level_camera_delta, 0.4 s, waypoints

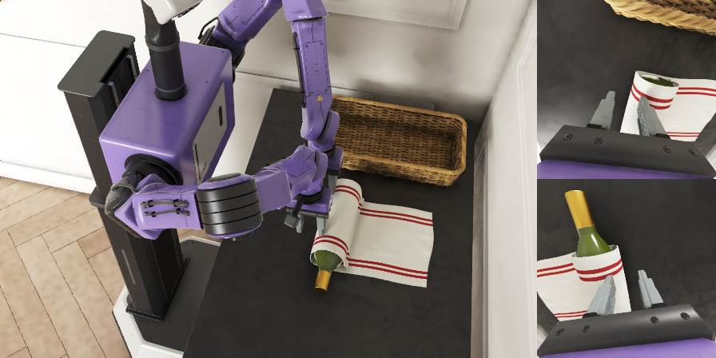R 104 1136 783, 10 99 -3, -96 10 27, 40. L 139 1136 905, 10 99 -3, 96 -11 -27, 40. Base. Camera 1992, 0 78 63, 100 0 0

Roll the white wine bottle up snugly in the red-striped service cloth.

R579494478500500500501 L579494478500500500500 B500500500
